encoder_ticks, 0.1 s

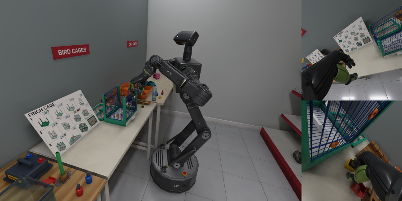R joints 82 30 -119 101 31 -54 95, 494 -98 26, -1 0 -100, 99 12 -1, 7, tips 15 31 125, 15 63 125, 6 44 74, -10 40 66, -21 39 59. L joints 141 96 -111 122 85 -85 27, 374 409 355, -1 1 -100, -100 0 1, 23, tips 15 -28 124, 23 -65 126, 6 -66 125, -10 -40 66, -21 -38 59. Torso joints 472. Base. Camera 285 1256 691, 1 -91 -41, -100 -3 5
2976,2394,689,3198,2398,1436,3129,7,15,31,125,15,63,125,6,44,74,-10,40,66,-21,39,59,3648,3140,785,3442,3013,1082,2351,23,15,-28,124,23,-65,126,6,-66,125,-10,-40,66,-21,-38,59,472,0,0,2048

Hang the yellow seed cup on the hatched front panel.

2975,2393,690,3199,2396,1436,3130,7,15,31,125,15,63,125,6,44,74,-10,40,66,-21,39,59,3648,3140,785,3442,3013,1082,2351,23,15,-28,124,24,-65,126,6,-66,125,-10,-40,66,-21,-39,59,472,0,0,2048
